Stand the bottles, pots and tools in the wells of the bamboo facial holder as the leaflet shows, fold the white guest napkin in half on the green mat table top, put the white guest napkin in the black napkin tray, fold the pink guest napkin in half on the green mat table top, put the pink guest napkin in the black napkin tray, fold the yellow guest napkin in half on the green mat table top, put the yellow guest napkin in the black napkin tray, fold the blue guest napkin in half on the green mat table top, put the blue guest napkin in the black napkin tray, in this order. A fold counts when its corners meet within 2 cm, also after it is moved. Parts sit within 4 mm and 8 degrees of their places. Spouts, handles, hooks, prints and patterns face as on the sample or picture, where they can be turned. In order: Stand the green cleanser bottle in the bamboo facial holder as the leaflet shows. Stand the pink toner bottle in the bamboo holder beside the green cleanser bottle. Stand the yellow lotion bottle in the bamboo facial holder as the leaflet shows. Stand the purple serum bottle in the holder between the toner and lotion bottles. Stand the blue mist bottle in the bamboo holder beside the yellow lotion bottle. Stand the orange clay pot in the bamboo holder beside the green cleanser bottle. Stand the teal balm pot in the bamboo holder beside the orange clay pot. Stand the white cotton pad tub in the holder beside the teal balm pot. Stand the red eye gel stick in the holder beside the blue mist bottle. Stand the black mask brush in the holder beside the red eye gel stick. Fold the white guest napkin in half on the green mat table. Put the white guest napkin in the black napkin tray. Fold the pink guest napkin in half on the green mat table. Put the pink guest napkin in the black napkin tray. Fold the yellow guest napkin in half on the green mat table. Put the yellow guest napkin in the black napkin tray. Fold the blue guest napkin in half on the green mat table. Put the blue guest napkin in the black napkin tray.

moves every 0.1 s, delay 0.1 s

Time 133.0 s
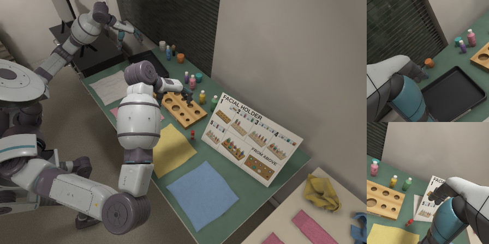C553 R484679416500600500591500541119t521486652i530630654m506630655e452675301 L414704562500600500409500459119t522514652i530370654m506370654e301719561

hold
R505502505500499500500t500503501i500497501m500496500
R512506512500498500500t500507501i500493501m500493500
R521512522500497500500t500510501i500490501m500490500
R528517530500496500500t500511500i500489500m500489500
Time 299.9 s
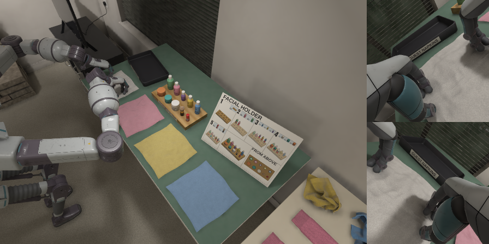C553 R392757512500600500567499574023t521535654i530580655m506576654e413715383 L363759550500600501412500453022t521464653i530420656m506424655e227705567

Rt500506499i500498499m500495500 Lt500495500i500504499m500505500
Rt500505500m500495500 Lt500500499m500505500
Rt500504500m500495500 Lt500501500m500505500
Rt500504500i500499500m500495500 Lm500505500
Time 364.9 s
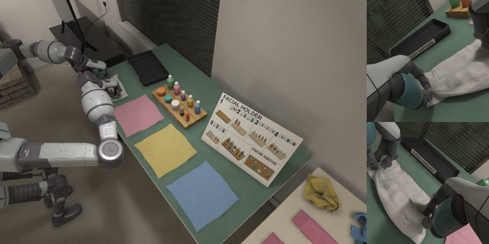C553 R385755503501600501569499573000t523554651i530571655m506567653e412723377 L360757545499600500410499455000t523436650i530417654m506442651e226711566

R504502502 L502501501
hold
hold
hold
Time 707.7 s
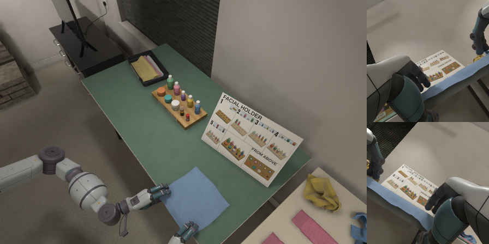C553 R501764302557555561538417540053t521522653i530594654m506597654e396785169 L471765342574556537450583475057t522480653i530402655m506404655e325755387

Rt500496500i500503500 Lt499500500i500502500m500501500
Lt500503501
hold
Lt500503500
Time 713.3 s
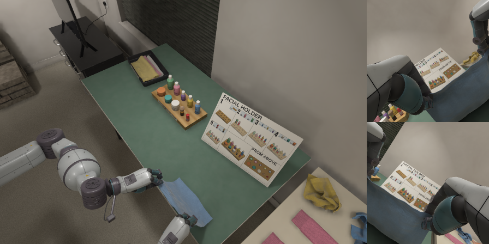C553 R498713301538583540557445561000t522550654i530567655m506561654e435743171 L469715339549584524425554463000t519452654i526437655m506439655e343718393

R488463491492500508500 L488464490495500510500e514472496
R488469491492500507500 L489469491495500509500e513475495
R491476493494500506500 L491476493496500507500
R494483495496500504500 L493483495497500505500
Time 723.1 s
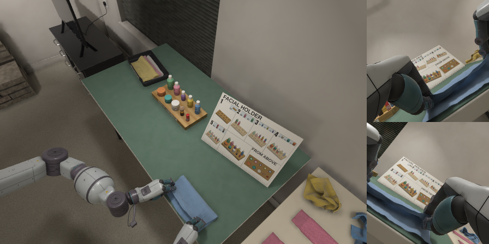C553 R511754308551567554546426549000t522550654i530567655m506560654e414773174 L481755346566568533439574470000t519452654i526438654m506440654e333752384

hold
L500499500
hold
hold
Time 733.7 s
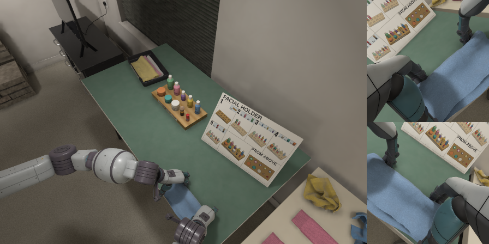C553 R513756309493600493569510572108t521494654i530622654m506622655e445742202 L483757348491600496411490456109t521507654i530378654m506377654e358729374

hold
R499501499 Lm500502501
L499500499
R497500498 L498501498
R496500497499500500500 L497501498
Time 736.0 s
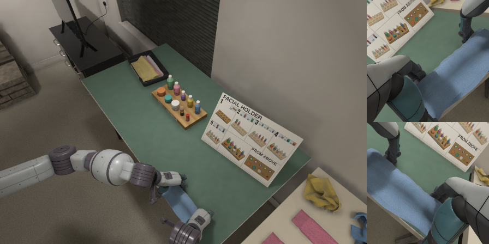C553 R509756307493599493569510572093t521501654i530614655m506615655e444742200 L481757346491599496411490456093t521500653i530387654m506386654e357730375

R510499508t500503500i500497500m500496500 L509499507t500495500m500504500
R512500509t500499500i500501500m500500499 L510500508t500494500i500505500m500503500
R513501509t500504500i500497500m500498500 L511500508t500498500i500501500
R513500510t500499500i500500499 L512500508t500499500
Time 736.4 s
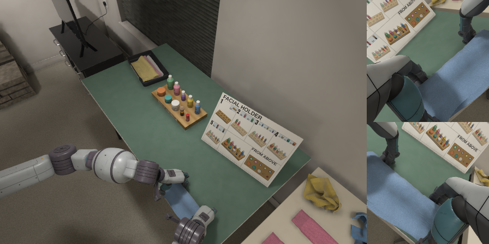C553 R513756310493599492568510572086t521504654i530611655m506610654e445741203 L484757348491599496411490456083t521494653i530391654m506390654e359728374

R512500510t500502500i500498500 L511500509
R512499509t500506500i500497500m500497500 L511499509
R511497508501500499500t500499499i500499500m500501500 L510498508
R509493507502500498500t500498500m500499500 L508494506501500498500
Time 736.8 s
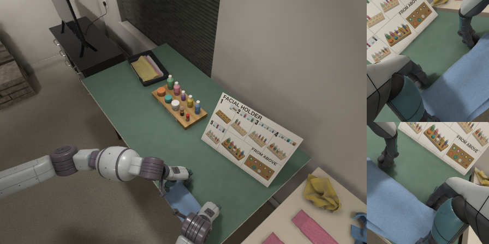C553 R518756313493599492568511572082t521506654i530609655m506609654e446740209 L489757352491599496411490456082t521493653i530391654m506390654e361726372

R507490504503500497500t500498500m500501500e502495499 L506490505502500496500
R503483501504500496500 L502484502503500495500
R499479499505500496500m500501500 L499480500503500495500
R496480498505500495500 L497481497503500494500e493497510
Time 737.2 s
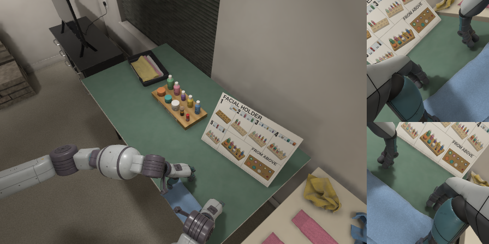C553 R521752316496600496569506573083t521506654i530609654m506609654e447738210 L492753354495600498411494456082t521493653i530391654m506390654e362724372

R495485497506500494500 L495485497504500492500
R492494494508500493500 L491493494505500490500
R487501489509500492500 L486499491506499489500
R480505484511500490500 L479505484507500487500
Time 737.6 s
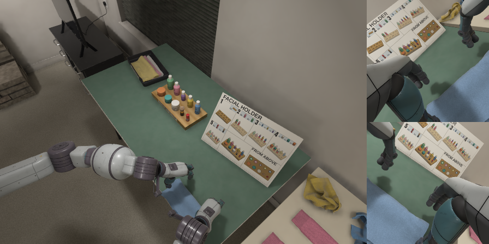C553 R519746314506600506569491572083t521506654i530609654m506609654e444742200 L489747352508600504411509456082t521493653i530391654m506390654e356727378

R476507481512500489500 L474507481507500486500
R473508479513499489500 L471509480508500486500e469526515
R473508480512499489500 L471508480508500486500e472523512
R476509482511500490500 L474509482507500487500e475522508
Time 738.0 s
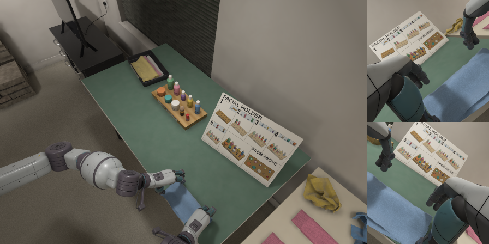C553 R511748308520596520566472569083t521506654i530609654m506609654e437749184 L481749347525596513414528457082t521493653i530391654m506390654e347736383

R479510485510500492500 L478511484505500489500e479522504
R482514488508499493500 L482514487505500491500e482520502
R485518489507499494500 L484518488504500492500e483520500
R486523490506500495500 L486522490504500493500e483520499
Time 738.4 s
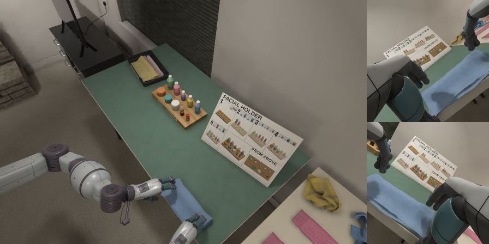C553 R502752302533588534560452564083t521506654i530609654m506609654e424757165 L471753340543588522421548461082t521493653i530391654m506390654e336746386

R488523491505500496500 L488523491503500494500e485519498
R492516495503500497500 L492516494502500497500e490513498
L497506498501500499500e496505499
R500501500
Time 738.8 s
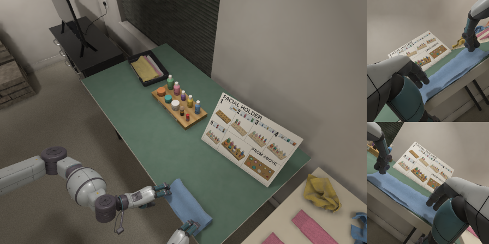C553 R498759299538584539558446561083t521506654i530609654m506609654e417761161 L467760337549584524425554462082t521493653i530391654m506390654e331752385

hold
L500500501500500500500
hold
R500504500 L500504500
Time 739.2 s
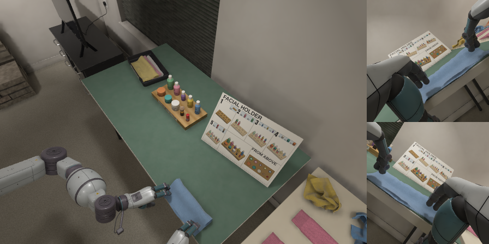C553 R498759299538584540558445561083t521506654i530609654m506609654e417761161 L467760337549584525425555463082t521493653i530391654m506390654e331752385

R499510499 L500510498
R499514499 L500514497
R499513499 L500513497
R499511499 L500510498
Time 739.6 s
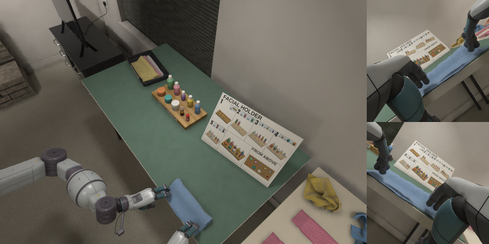C553 R498763298538584539558445561083t521506654i530609654m506609654e415763160 L467765336549584525425555463082t521493653i530391654m506390654e330754384

R499508500 L500508499
R500504500 L501505501e500500501
R501502501 Le501498502
R503502502 L503502503
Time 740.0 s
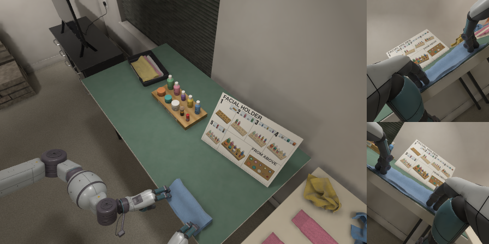C553 R498765298538584540558445561083t521506654i530609654m506610654e414764160 L467766336549584525425555463082t521493653i530391654m506390654e330755383

R505502503 L505502504m499501500
R507502505 L507502506
R508501506m500499500 L508502507
R510502507 L510502508i500500501m500501501
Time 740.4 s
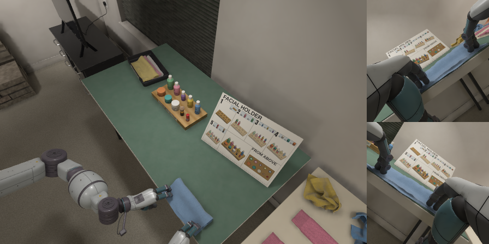C553 R500765300538584540558445561083t521506654i530609654m506609654e416764162 L469766338549583525425555463082t521493653i530391654m505390654e331754384

R511502508 L511502509
R510501508 L511502509m500502501e504495500
R509502507 L511502508i500501500e504494501
R509502506 L509502507
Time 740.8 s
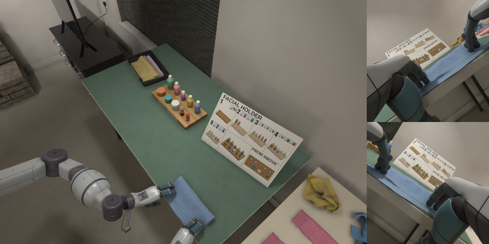C553 R503765302538584540558445561083t521506654i530609654m506609654e417765165 L473766340549583525425555463082t521493653i530390655m506391655e332753383

R507502505 L507503506
R505502504m500500501 L506503505
R503502502
R502499501 L502500501
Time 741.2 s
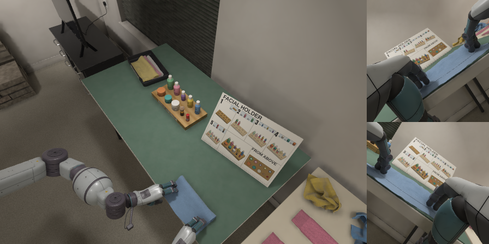C553 R506765304538584540557445561083t521506654i530609654m506609654e419765168 L475766342549583525425555463081t521493653i530391655m505391655e333752383

R501493501 L501494500i500500499m501501500
R500488500 L500489500
R499484499 L499485499m500500499
R497488497 L497488498i500499500m500499499
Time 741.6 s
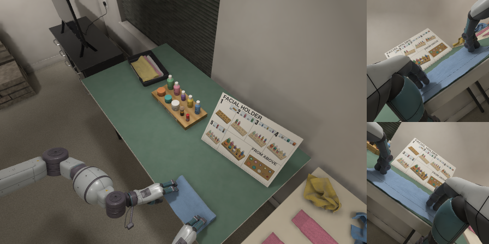C553 R506762304538584539558445561083t521506654i530609654m506609655e420763168 L475763342549584525425555463081t521493653i530391654m506392655e334751384

R496493497m500500499 L496494497m500499500e500496503
R494500496 L494500496
R492501494 L491501494
R490503492 L489502492
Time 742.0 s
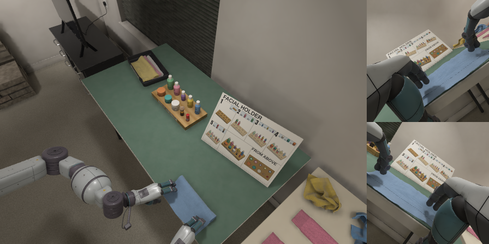C553 R503760302538584539558445561083t521506654i530609654m506609654e419762166 L473762340549584524425555463082t521493653i530390654m506391655e333751384

R488504491 L487504491
R489505493 L489505493
L494503496
R499501499
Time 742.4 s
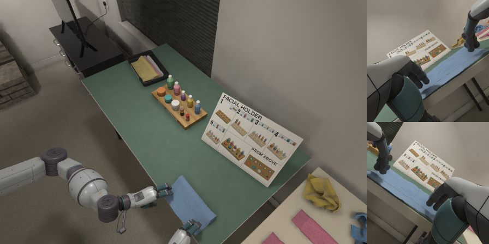C553 R499761300538584540558445561083t521506654i530609654m506609654e417763162 L469763338549584525425555463082t521493653i530390654m506391655e331753384

L500500500
hold
R500502500 L500502500
R500506500 L500505500e499499501
R500508500 L500508500
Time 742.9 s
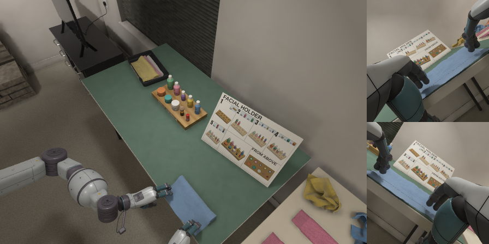C553 R499762300538584539558445561083t521506654i530609654m506609654e416763162 L469763338549584525425555463082t521493653i530390654m506391655e331753384

R500507500 L500507500
R500505500 L500505500
hold
hold
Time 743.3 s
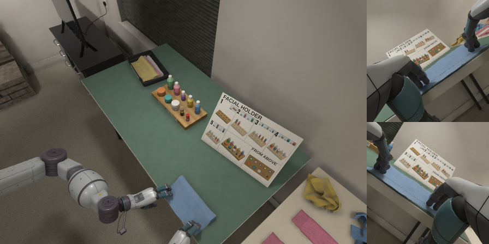C553 R500764300538584539558445561083t521506654i530609654m506609654e416764162 L469765338549584525425555463082t521493653i530390654m506391655e331754384

hold
R500502500 L500503500
R500506500 L500507500
R500509500 L500509500
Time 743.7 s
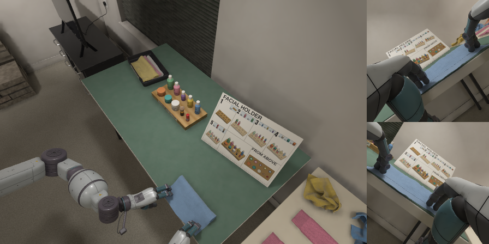C553 R500765300538584540558445561083t521506654i530609654m506610654e415764162 L469766338549584525425555463082t521493653i530390654m506390654e330754384

R500509500 L500509500
Rm500499501
Lm500503500
Rm500497501 Li500502500
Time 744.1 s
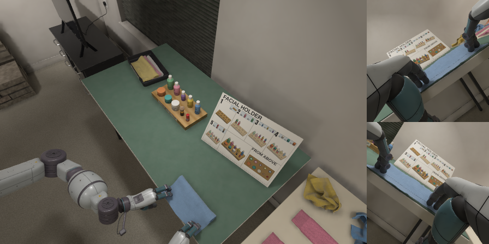C553 R499766299539583540557444560085t521506654i530611654m506612654e414765162 L468767337550583525426556463084t521493653i530389654m506388654e330755384

R501507501i500497501m500496501 Lm499504500
Rm500495501 L501507501i500503501m499505501
R499508500i500496501 L500507500
R497508498i500496500m500494500 L498507499m500506501
R495507497i500495500 L497507498
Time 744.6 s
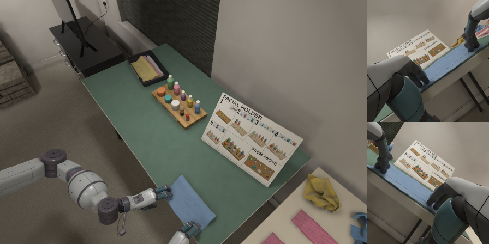C553 R499766299539583540557444560086t521506654i530612655m505613655e413766161 L468767337550583525426556463084t521493653i530389655m505387655e329756384

R494507496i500494500m501491500 L496507497i500505500m500508500
R493506495i500493500m501490500 L495507496m500510499
R493506495m501489500 L494507495i500507500m500511499
R493506495i500492500m500488499 L494506495m500513499
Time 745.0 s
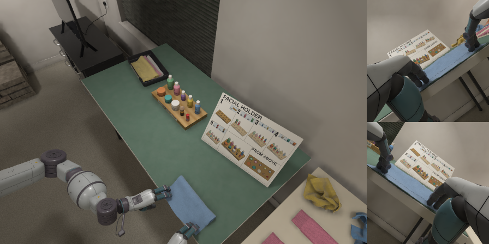C553 R497766297539583540557444560087t521506654i530612654m506614655e412766159 L467767336550583525426556463086t521493653i530387654m505385655e329756383

R493507495i500492500m500488499 L494506495i500508500m501513499
R493507495m500487499 L495507496i500508500m501513499
R495507496i501493501m500487499 L496507496i500508500m501513499
R496507497 L497507497m501513499
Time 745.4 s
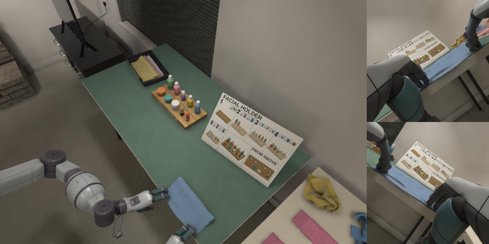C553 R494766296539583541557444560085t521506654i529610654m506612655e411765157 L465767335550583525426557463084t521493653i530389654m506388654e328757383

R498507498m501487499 L498507497i500508501m500514500
Ri500494500m501487498
Lm500514499
Ri500496500
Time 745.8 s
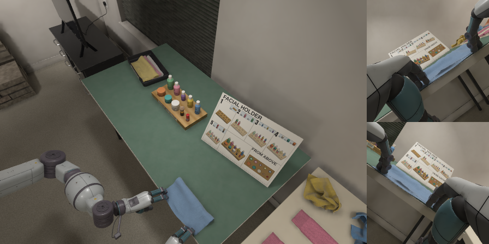C553 R493766295539582541557443560081t521506654i530606655m506609654e410765156 L464767334551582526426557463082t521493653i530391655m506390655e328757383

Ri500497500
R500504499t500496499i500503500m500493499 L500505499t500504500i500502500m501510499
R500498499t500495500i500505500m500495500 L500499499t500505500i500500501m501507499
R500491500499500502500t500496500i500506500m500496500 L500493499i500499501m500506500
R500486500i500505500m500498500 L500488499i500497500m500503500
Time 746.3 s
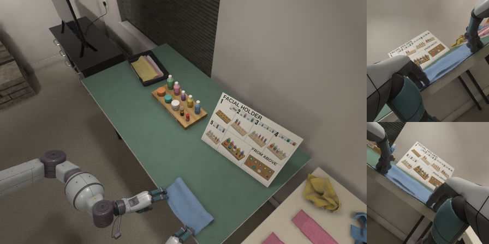C553 R493765295538583540557445560086t521502653i530611655m506606654e411764156 L464766334550583525425555463084t521497653i530391656m506395654e328757383

R502487501i500503500m500505501 L502488501i500496499m500497500
R505493504i500502500m500508501 L506494504499500501500i500496499m500492500e507492501
R507500506499499501500m500507500 L510500506499500502500m500491500
R507502507m500504500 L511502506499500502500
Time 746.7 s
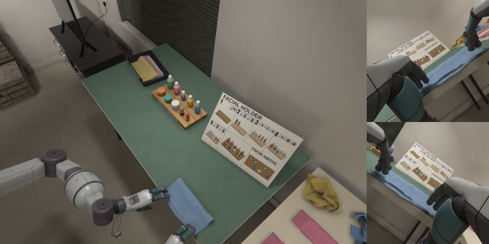C553 R494761296537584540558446561091t521502653i530614655m506612655e414762157 L466763335548584524425554462089t521498653i530387655m506389654e331754384

R506500505500500501500 L508502504i500499500
R504501503500500501500 L505501503
L503500502499500500500
R501500501 L502500501
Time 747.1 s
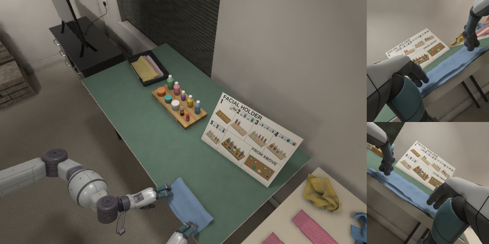C553 R496762298536584539558446561092t521502653i530614655m506614655e415762159 L468763337547585524424553462091t521498653i530386655m506386654e332754383

hold
hold
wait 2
R497506499500500499500 L498506498501500499500
R495512498501501498500 L496511497502500498500
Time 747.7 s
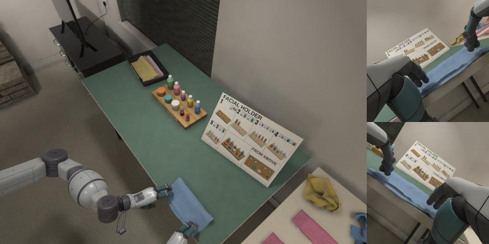C553 R496762298536584540558446561092t521502653i530614655m506614655e415762159 L468764337547585523424553462092t521498653i530386655m506386654e331754383

R496513498 L496513497
R498509499 L498508499e498502500
R501505500 L501504501
R501504501 L502503502
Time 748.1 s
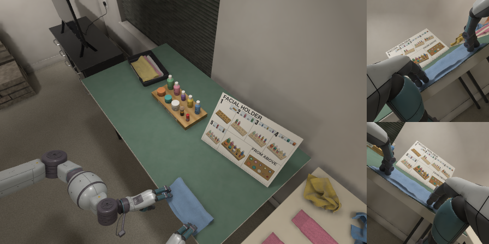C553 R495766297538583540557445560092t521502653i530614655m506614655e412765159 L467767336549584525425555463092t521498653i530385655m506386654e330756383

R504502503 L504503503
R506501504 L505502504
R508501506m499500500 L508502506i500501500m499500501
R510501508 L509502508
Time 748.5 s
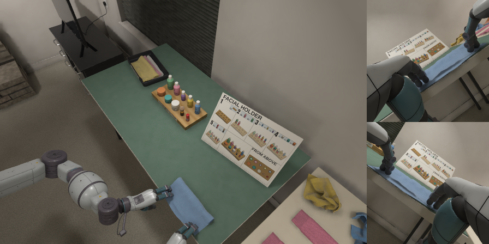C553 R497766298538583540557445560092t521502653i530614655m506614655e413765160 L469767337549584525425555463092t521498653i530385655m506386654e331756383

R512502509 L510502508
R513501509 L511502509
R513501509 L512502509e506495500
R513501509 L511502509e506494500
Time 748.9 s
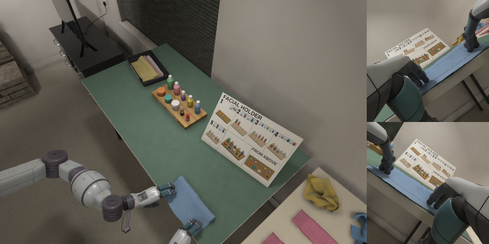C553 R501766302538583540557445561092t521502653i530614655m505614655e415766164 L473767340549584525425555463092t521498653i530386655m505385655e332755382

R512501509 L510502508m500501500e505495499
R511501508i499500500m501500500 L509502507e504497499
R508502507 L508502506e504498499
R506502505i499500499m501500499 L506502505m501500500e503499499
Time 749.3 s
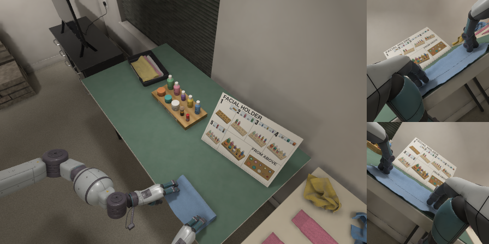C553 R506766305538583540557445561093t521502653i529614655m506614654e419766169 L477767343549584525425555463092t521498653i530386655m505386655e334753382

R504501503 L504502503e502499499
R503500501 Li501501500e502499499
R501495500 L501497501
R499490499i501500501m499501501 L500491500m500501500
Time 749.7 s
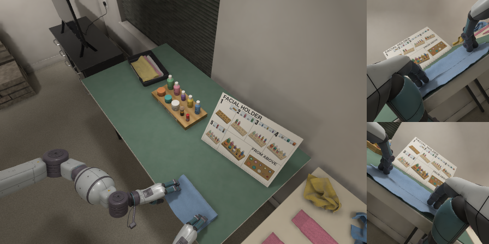C553 R507766306538583540557445561092t521502653i529614654m506614654e419766170 L478767343549584525425555463092t521498653i530386654m506385654e334753382

R498486498m499500501 L499486499i500501500
R496486497 L496486497i499500500
R494490496 L494491495
R492496495 L492498494e499499502
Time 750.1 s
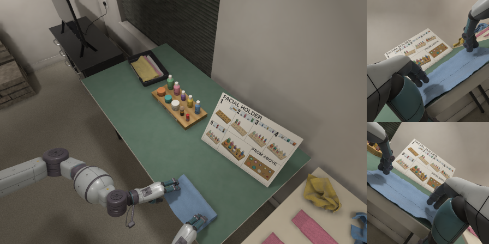C553 R505760305538583540557445561092t521502653i530614655m505614655e420764169 L476762343549584524425554463091t521498653i530386654m506386655e334751383

R490501492 L489502492e497501501
R487503490 L486502489e495504501
R485504488 L483503486e494507499
R484505488 L482505485e494507499
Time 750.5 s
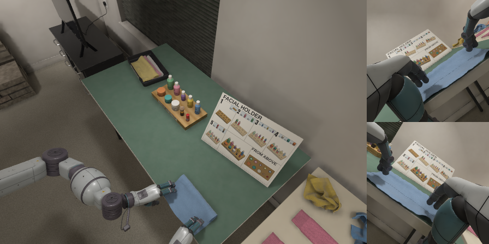C553 R500761301538583540557445560092t521502653i530614655m505614655e417764164 L471763338549584524425554463092t521498653i530386654m506386655e332753384

R489503492 L488504491
L495502497m500499500
hold
hold
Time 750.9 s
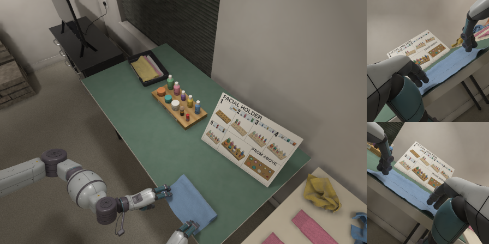C553 R497762299538583540557445560092t521502653i530614655m505614655e415764161 L467764336549584525425554463092t521498653i530386654m506386655e331754384

hold
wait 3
R500500499
hold
hold
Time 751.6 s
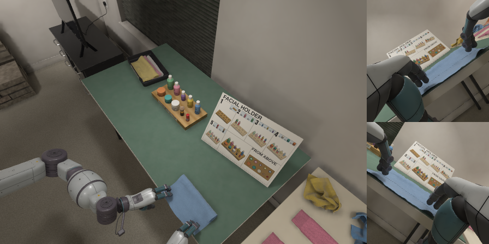C553 R497762299538583540557445560092t521502653i530614655m505614655e415764161 L468764336548584524425554463092t521498653i530386654m506385654e331754384

hold
R501504501 L501503501
R502507502 L502506501
R502508502 L502507501
R501506501 L502505501
